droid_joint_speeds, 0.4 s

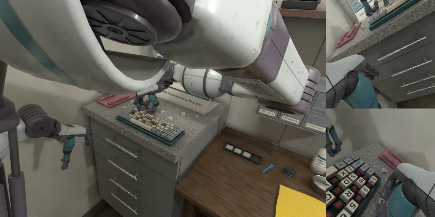R joints 70 35 -85 97 81 -48 -29, 592 38 872, 1 0 -100, 10 99 0, 3, tips 24 40 133, 27 73 135, 9 54 90. L joints -30 19 -9 137 -5 -60 22, 292 200 782, 2 2 -100, -100 1 -2, 119, tips 22 14 152, 30 -130 154, 6 -130 154. Torso joints 560. Base. Camera -162 -305 1332, 84 28 -47, 35 -93 7

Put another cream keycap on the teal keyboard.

[0.10, -0.02, 0.06, 0.04, 0.32, -0.26, -0.41, 0.98, 0.000, 0.000, 0.000, 0.000, 0.000, 0.000, 0.000, 0.000, 0.000, 0.00, 0.00, 0.00, 0.00, 0.00, 0.00, 0.00, 0.00, 0.000, 0.000, 0.000, 0.000, 0.000, 0.000, 0.000, 0.000, 0.000, 0.000, 0.000, 0.000, 0.000]
